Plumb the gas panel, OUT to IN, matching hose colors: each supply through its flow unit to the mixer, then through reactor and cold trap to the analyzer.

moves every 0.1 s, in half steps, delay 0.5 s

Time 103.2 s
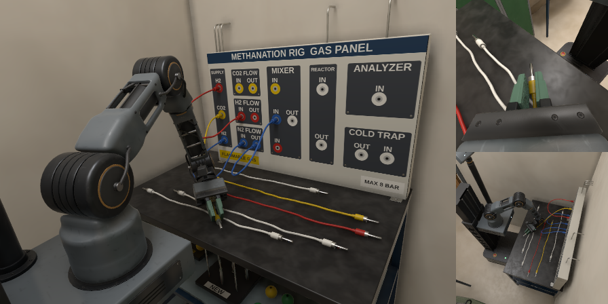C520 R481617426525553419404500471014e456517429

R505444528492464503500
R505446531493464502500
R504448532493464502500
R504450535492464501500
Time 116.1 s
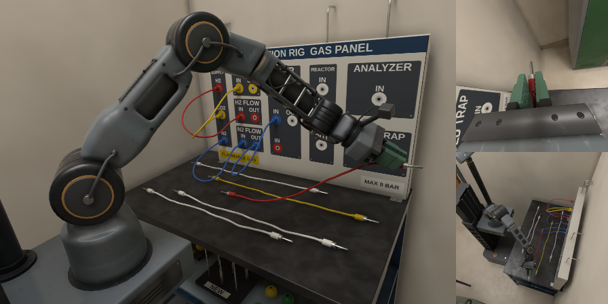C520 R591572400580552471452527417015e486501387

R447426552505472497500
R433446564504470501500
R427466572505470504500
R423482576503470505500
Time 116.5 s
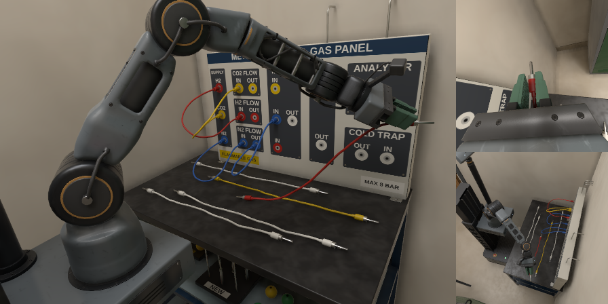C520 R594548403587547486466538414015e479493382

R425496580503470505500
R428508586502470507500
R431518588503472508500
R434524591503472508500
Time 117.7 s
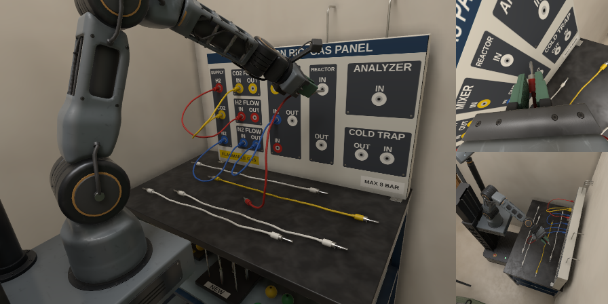C520 R551539453572553545520546414015e454481380

R429548569510472504500
R427548569511472502500
R424548566514470502500
R423546563516470500500
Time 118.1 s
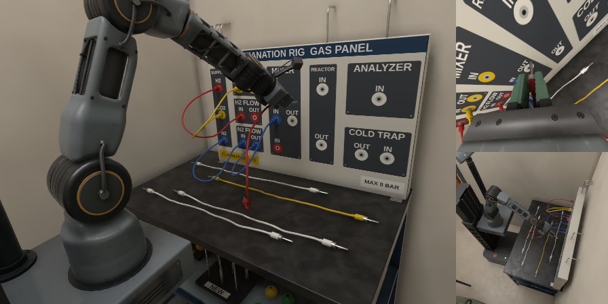C520 R538549471558555560534550421015e456483386

R433540561516474500500
R446534559514478499500
R471524549510484501500
R492512536506492500500
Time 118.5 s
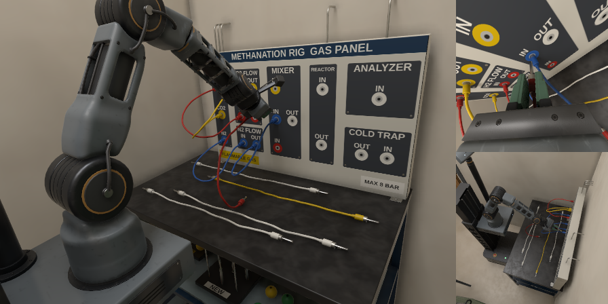C520 R522560487543551575548557434015e457486393

R501504520503496500500
R502500507
hold
hold
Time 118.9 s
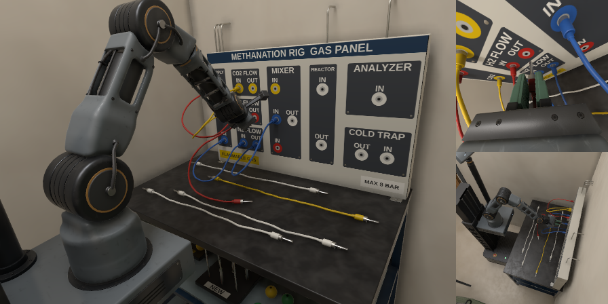C520 R509568500528542586559563450015e459491402

hold
hold
hold
R508502509
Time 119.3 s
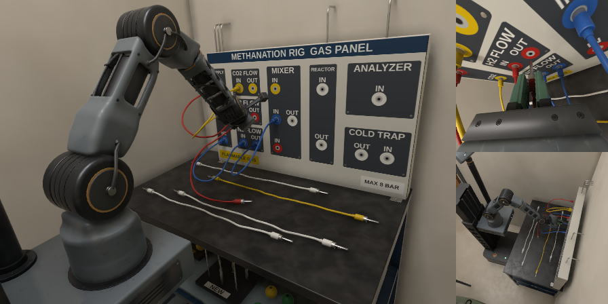C520 R509569504525540588561564453015e460494406

R515502519
R517502520
R515500519
R517500523
R522498527
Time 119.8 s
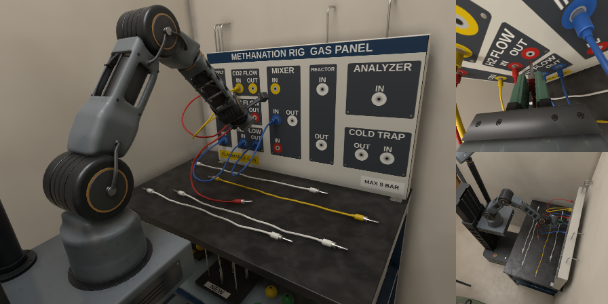C520 R509569504525540588561564453015e460494406

R523498528
R523498528
R520500526
R515500519
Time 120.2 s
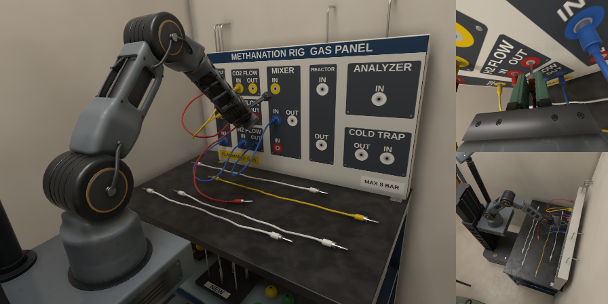C520 R512569509525540588561564453015e462497408

R512498516
hold
hold
R505498507
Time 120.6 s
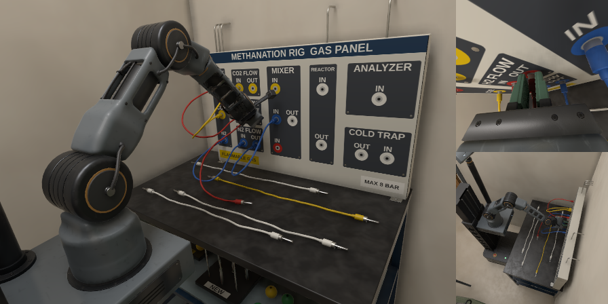C520 R516569514525541588561564453015e465501411

R498498499
R497498497
hold
hold
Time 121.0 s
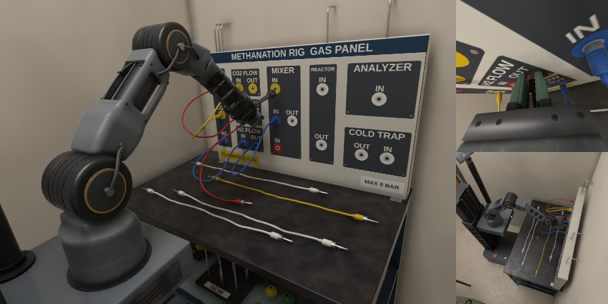C520 R516569514524542588561564453015e465501412

R500498497500500500510
R500498497500500500507
hold
hold
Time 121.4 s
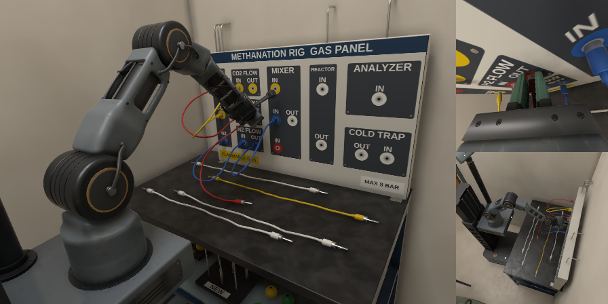C520 R516569514525541588561564453015e465501411

hold
hold
R498496490
R494486473
R491476455496504502500
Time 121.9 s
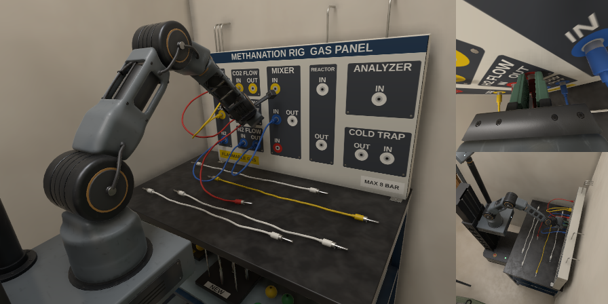C520 R516569514525541588561564453018e465501411

R489472440489508504500
R487472436483514504500
R485476439478520504500
R485482444475524505500
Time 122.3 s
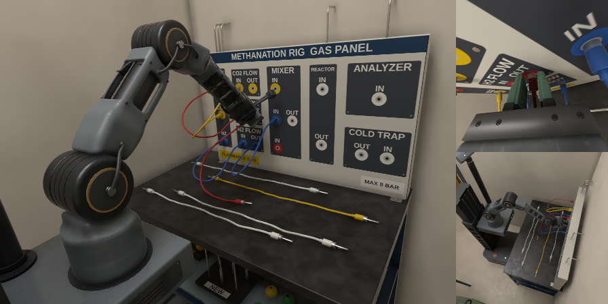C520 R516569513525541588560564453022e464500411

R482488447475526505500
R478496449475526505500
R477500448476526500500
R475504449477528499500
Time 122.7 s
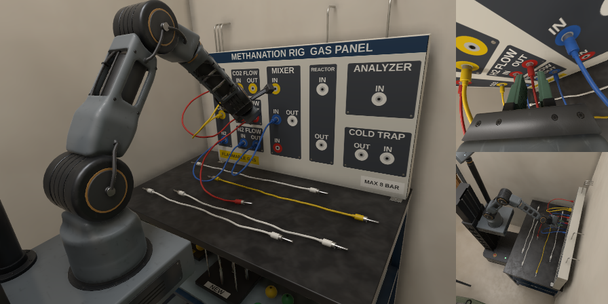C520 R514563500530547583556562445022e459491402

R472508449479530497500
R468518451479530497500
R467526453480528496500
R466536454481530494500
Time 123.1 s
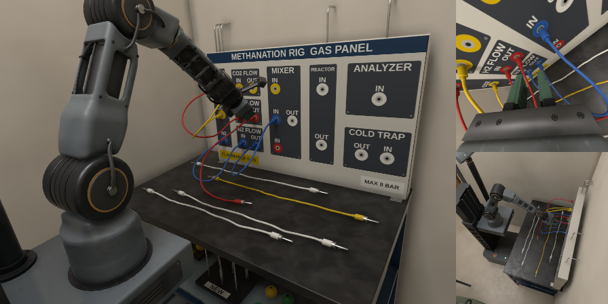C520 R510560488542562566542551425022e451484394

R464544456481530494500
R462552459481530494500
R463560460481530494500
R466568463482530493500
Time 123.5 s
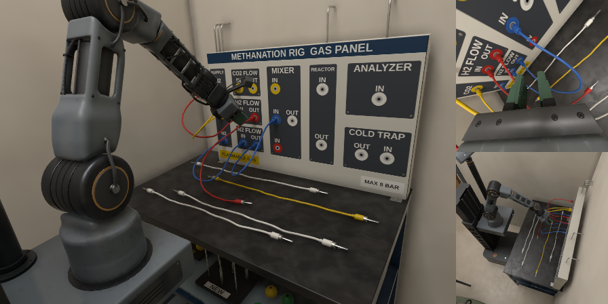C520 R504562477555570544525537410022e445481390

R468570467484530491500
R471572472485530490500
R476572476485530487500
R480574480485528487500
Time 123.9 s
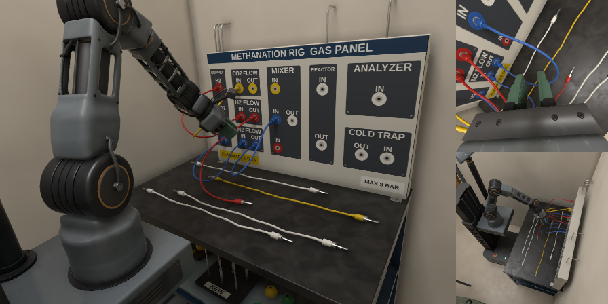C520 R496571467566572521505523403022e442482393

R483574486486528485500
R487570491486526485500
R490564499486524488500
R496554502489520491500
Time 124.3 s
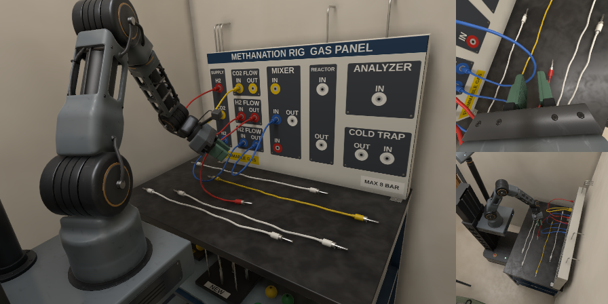C520 R489586460573568496484511402022e441489406

R500542506492514493500
R502526504494510498500
R500512503
R500502500
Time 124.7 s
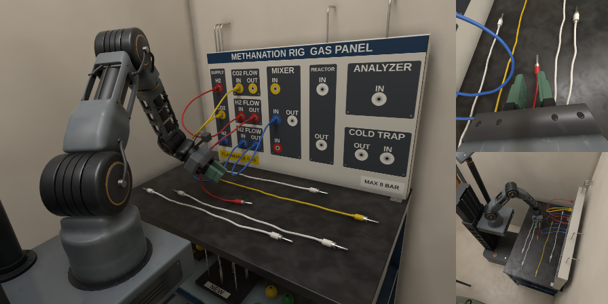C520 R485602456577558473464504407022e441503423

hold
hold
R530502484502496501500
R558508471503494503500
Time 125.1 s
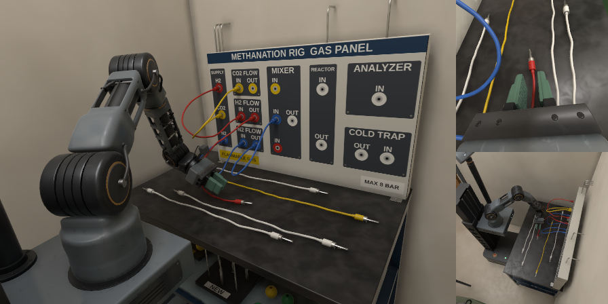C520 R484612457576551459453500412022e441515431

R559520472
R541530480502498501500
R523534488500498500500
R514528493
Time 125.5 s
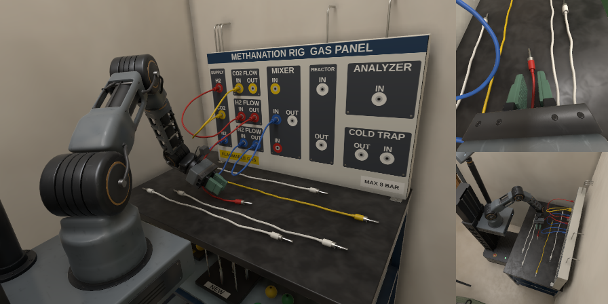C520 R484612457575551459453500412022e441515431

R504516498
hold
hold
hold
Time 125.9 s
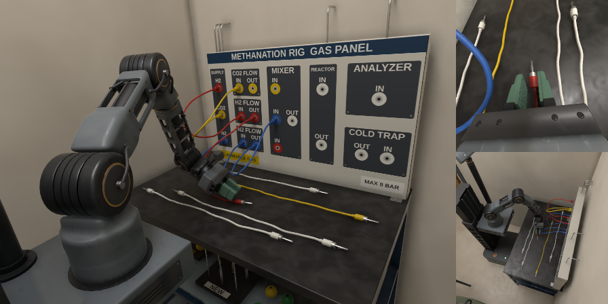C520 R495616452576553462455500411022e449515430

hold
hold
hold
R500500500500500500478
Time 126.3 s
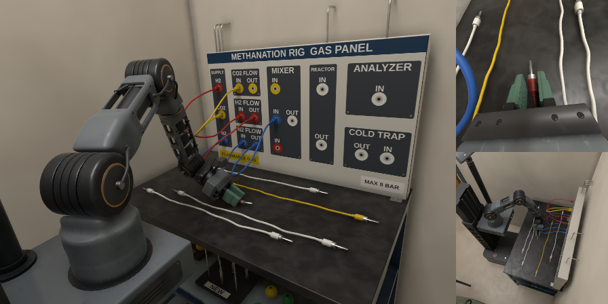C520 R497620451576553462456500410022e450518431

hold
hold
hold
hold
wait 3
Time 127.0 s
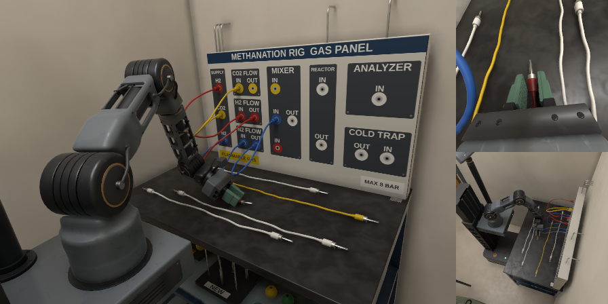C520 R497620451576553462456500410022e450518432

R500482497502498501500
R501462490502498504500
R499448470502494513500
R498446451506490521500
R500448442510488525500
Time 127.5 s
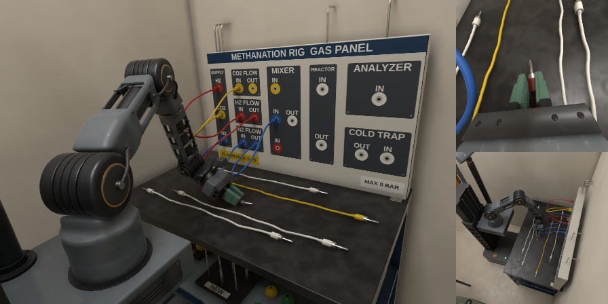C520 R497620451576553462456500410014e450518432

R502452443513486527500
R505458454517484526500
R512464468520484523500
R523470486521484521500
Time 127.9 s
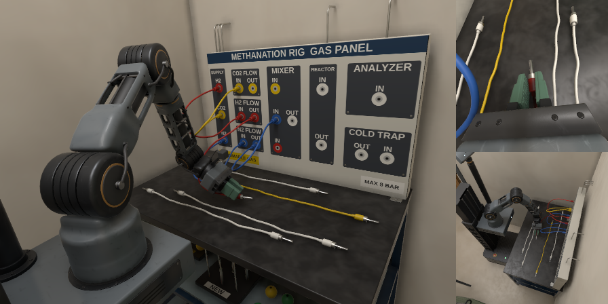C520 R497612446574559466459499409014e450510426

R533474499521480518500
R543480511521478516500
R551486521519476514500
R559492527521476513500
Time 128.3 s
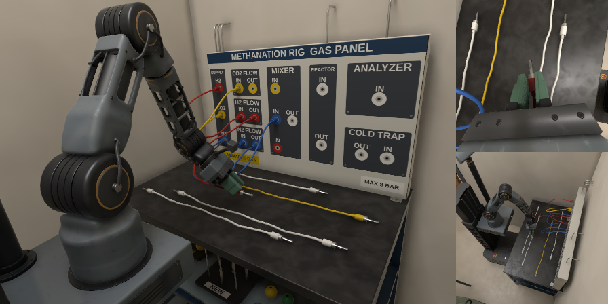C520 R498602435563575482470503405014e450491407

R562494530523476510500
R559496527525476508500
R557498523526478510500
R555496522529482507500
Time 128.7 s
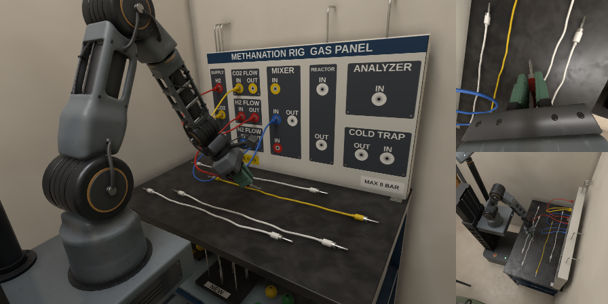C520 R506597436553585504484515402014e452484394

R553494522531484504500
R546492524534486501500
R543490527534488498500
R532494533532486496500
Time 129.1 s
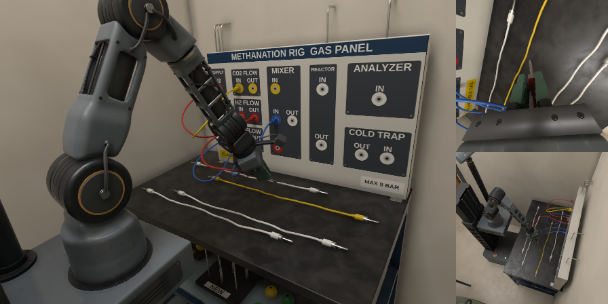C520 R518596442543586528500532405014e459485391

R521496543532486494500
R511498552532484494500
R500502558529482494500
R489504565528480495500
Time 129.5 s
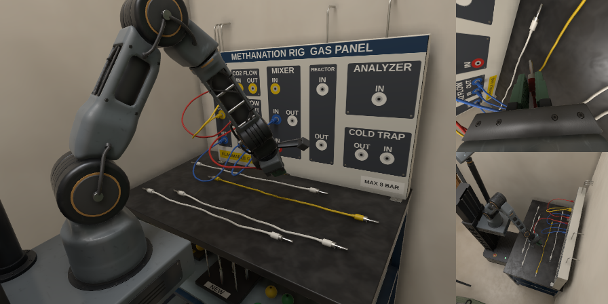C520 R529595447536577553509553416014e468489390

R479506572528480495500
R475508577528480495500
R474510581528478495500
R476508580524480494500
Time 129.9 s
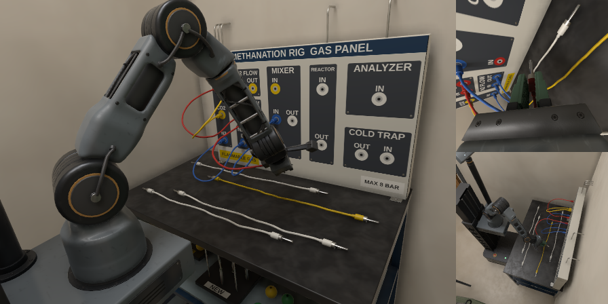C520 R533594457531560574521571433014e475495392

R481508574520484496500
R493504557513490498500
R504502538507494498500
R505500518
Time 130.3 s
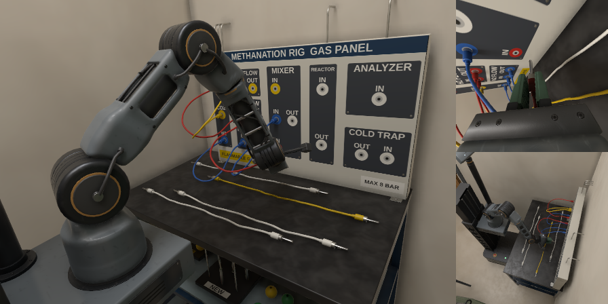C520 R529596473520542589533582454014e481503399

R503500505
hold
hold
R508500509
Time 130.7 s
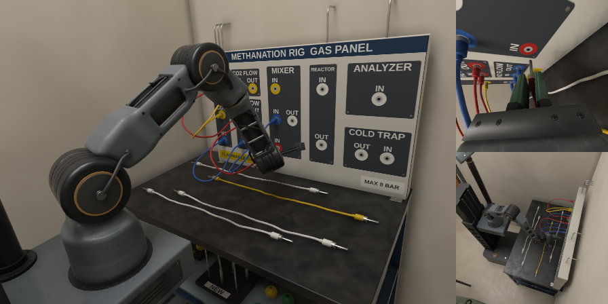C520 R527597488512529595539586468014e483513407

R514500517
R517502520
R517500520
R517500523
R520500526502500501500
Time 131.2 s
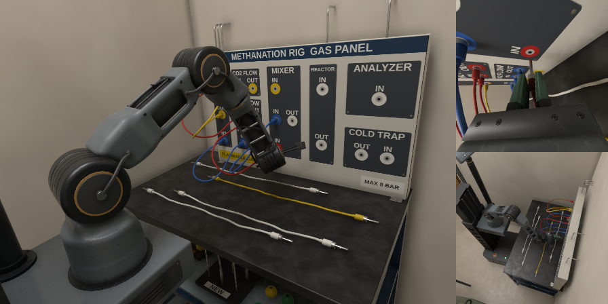C520 R527597489511529595540586469014e484514408

R522498527
R523498531
R523498528
R519498524
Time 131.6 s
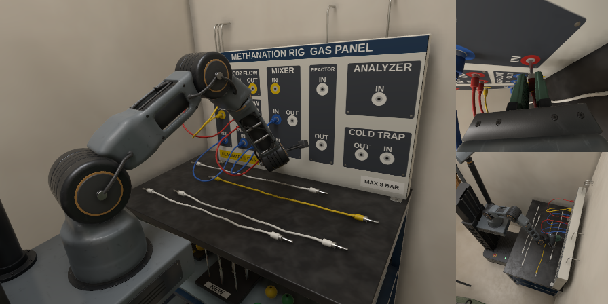C520 R531597493511529595540586469014e485517410

R512498513
hold
R512498513501504498500
hold
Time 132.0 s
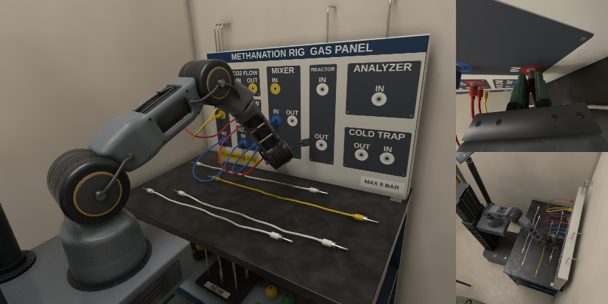C520 R534598498509529595540587469014e486521411

R514498515
R515498519
R520498523
hold
R520498523
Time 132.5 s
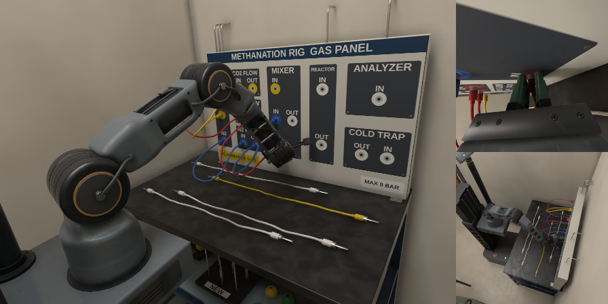C520 R535598499509529595539587469014e486523412

hold
hold
R509498511
R501498498
R500498497
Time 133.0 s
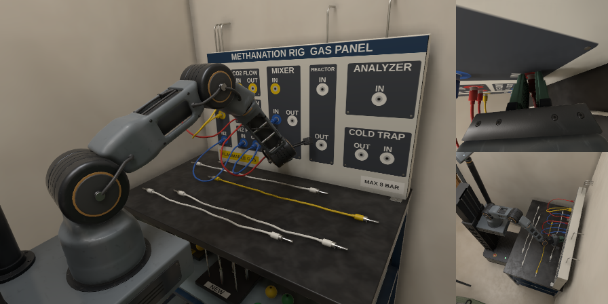C520 R535598499508530595539587469014e487523412

R500498497
hold
hold
R500498497500502500510
R500498497500500500508
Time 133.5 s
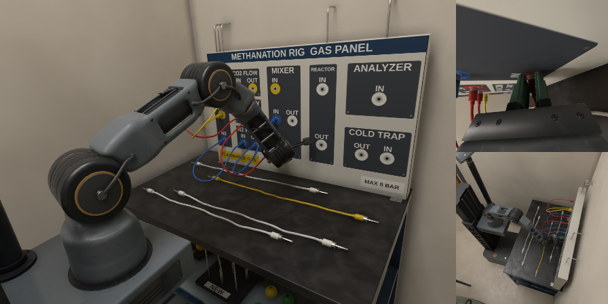C520 R535598499510529595539587469014e486522412

hold
hold
hold
hold
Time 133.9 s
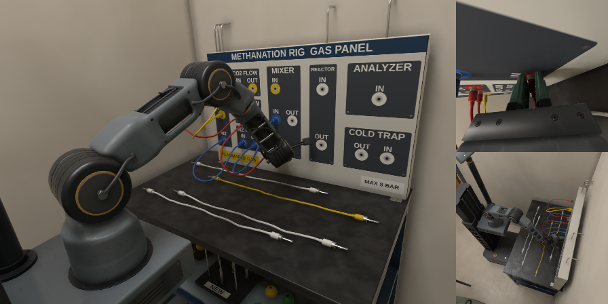C520 R535598499511529595539587469014e486522412

R499498489
R502490470500502500500
R512484450494506500500
R525486435486512501500
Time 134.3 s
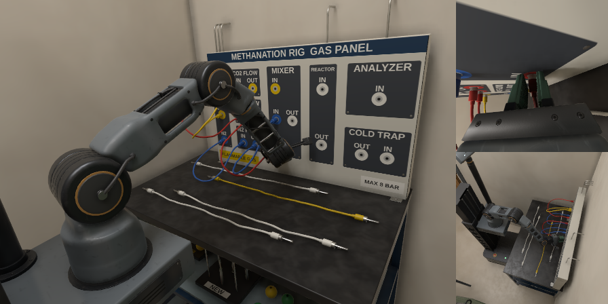C520 R535597499510529595540587469022e486522411

R536488431480518501500
R544492435476524500500
R547496440473526500500
R544498443472526502500
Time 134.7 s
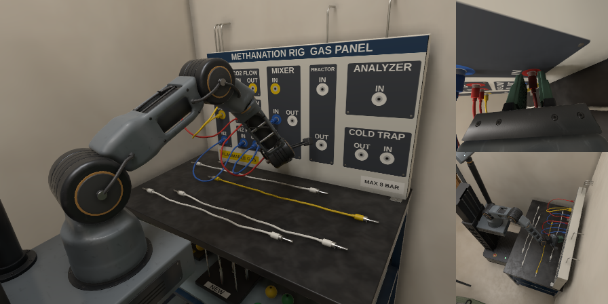C520 R535596496511529595539587469022e486519410

R543498445473528500500
R540498445473528500500
R536502449473528500500
R534504455473528500500
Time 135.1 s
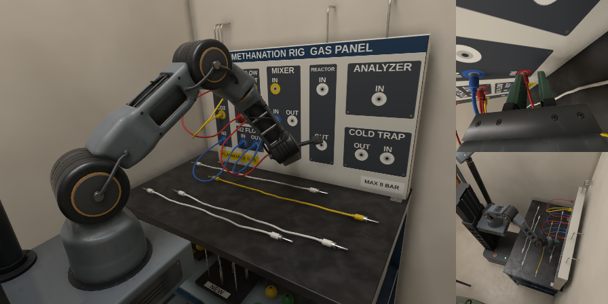C520 R542594481523542588534581452022e485510403

R530506460473526500500
R524508463474526499500
R522512466474528499500
R521514470473528498500
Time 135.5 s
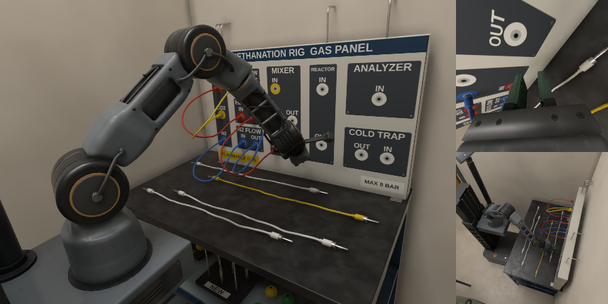C520 R552593468539559571521569431022e483504398

R518516470474528496500
R516514469477530493500
R515514468477530490500
R512518465475528492500
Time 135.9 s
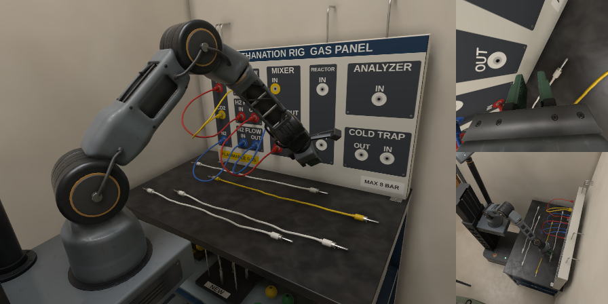C520 R559595459552571548505554416022e481503398

R510518464477528493500
R507520458477530493500
R507520458477528490500
R507524456477528490500
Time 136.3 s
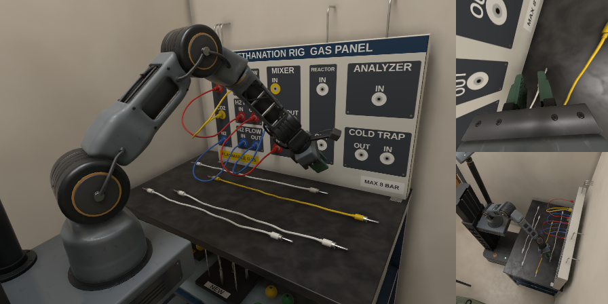C520 R563598452562576521487537408022e481505401

R507526453477528490500
R505526451477528490500
R504524456477528490500
R503520460478526492500
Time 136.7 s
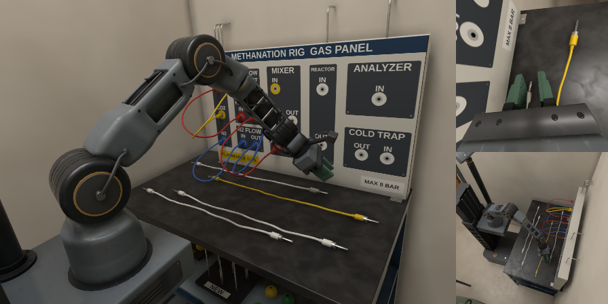C520 R565602444568573493468521408022e482510405

R503518466482520493500
R504514474488514492500
R500508484493510496500
R500502494
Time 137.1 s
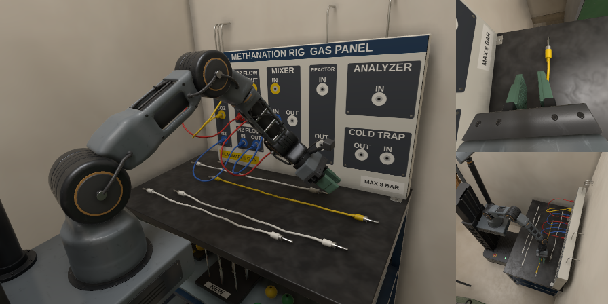C520 R567607433569564466450508414022e485517409

hold
hold
R529508482500496500500
R553516467500494500500
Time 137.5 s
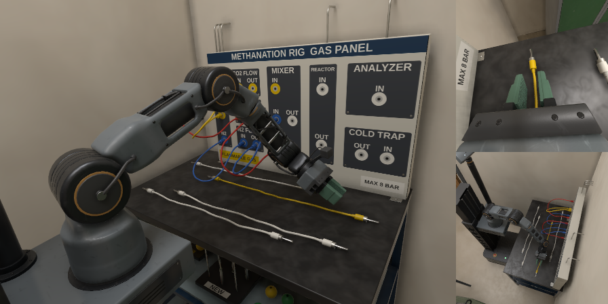C520 R567611426566554448438501422022e488525411

R552526465500494500500
R535532475
R522532484
R512530492
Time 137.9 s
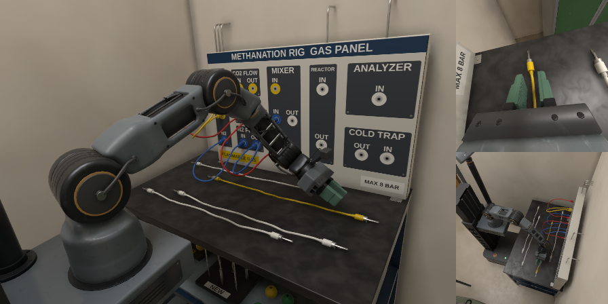C520 R567611425565553446436500423022e488526412

R504516498
R500504500
hold
hold
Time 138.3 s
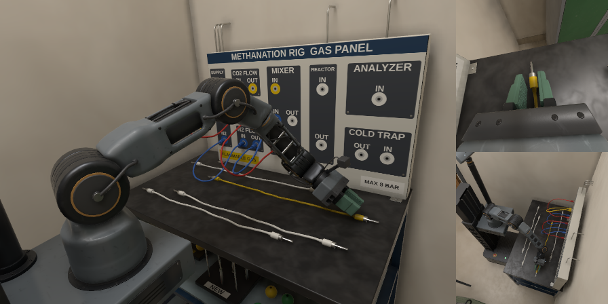C520 R577617418567553448439500421022e494532408

R500502500500500500478
hold
hold
hold
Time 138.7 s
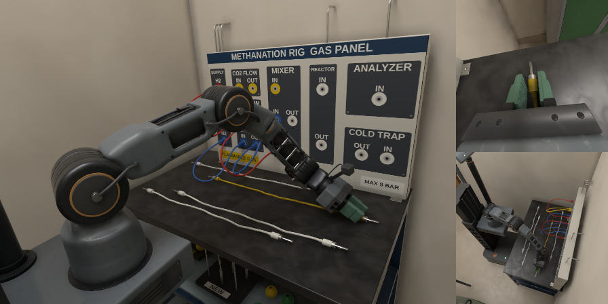C520 R579620417567553448439500421022e495535408

hold
hold
hold
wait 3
R498482499
